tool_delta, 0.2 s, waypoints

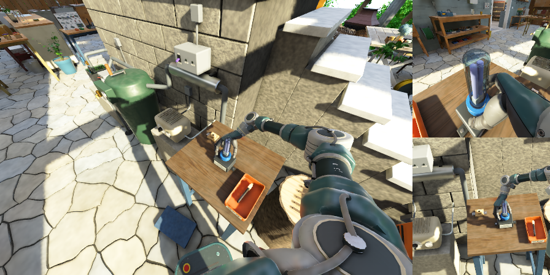R 99 606 416, -16 82 -56, -97 -1 25, 74, tips 15 2 124, 24 91 126, 6 91 126, -10 41 66, -21 39 59. Base. Camera 688, 0 75 66, 100 0 0

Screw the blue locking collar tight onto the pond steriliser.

R500500501524500467499t500500500i500501500m500500500l500500500 B500500500
